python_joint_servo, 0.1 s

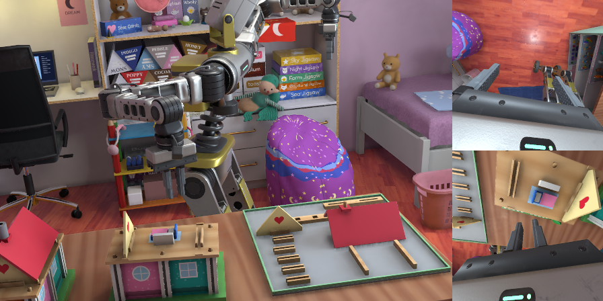R joints 89 136 -81 100 -88 98 10, 67 -627 1033, 0 0 -100, -72 -70 0, 20. L joints -5 118 15 100 119 -93 16, 362 420 1152, 0 0 -100, 0 -100 0, 110. Torso joints 440. Base. Camera 518 -1765 1608, -25 90 -36, 97 24 -6
right.servo_j([1.556, 2.376, -1.412, 1.743, -1.537, 1.715, 0.170])
right.gripper.move(0.020)
left.servo_j([-0.090, 2.053, 0.264, 1.753, 2.072, -1.628, 0.284])
left.gripper.move(0.110)
torso.move(0.440)
base.move(0.000, 0.000, 0.000)

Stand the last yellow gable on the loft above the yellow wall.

right.servo_j([1.572, 2.357, -1.451, 1.870, -1.530, 1.689, 0.151])
left.servo_j([-0.091, 2.052, 0.263, 1.753, 2.071, -1.627, 0.284])
